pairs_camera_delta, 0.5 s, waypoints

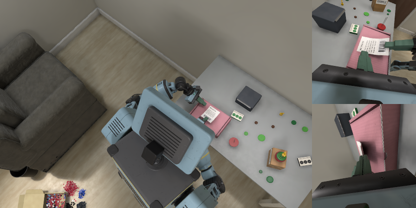R 310 95 1619, 62 -41 67, -24 71 66, 0. L 304 -2 1647, 74 58 33, -54 81 -22, 0. Base. Camera 1689, -15 -35 -92

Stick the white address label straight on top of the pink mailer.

R: position x=+1 y=+10 z=+18 rotation rx=-0.2 ry=-0.1 rz=+0.0 grip=-1 | L: position x=+52 y=+49 z=+12 rotation rx=+0.1 ry=-0.1 rz=-0.2 | base forward=+0 left=+0 turn_left=+0.0
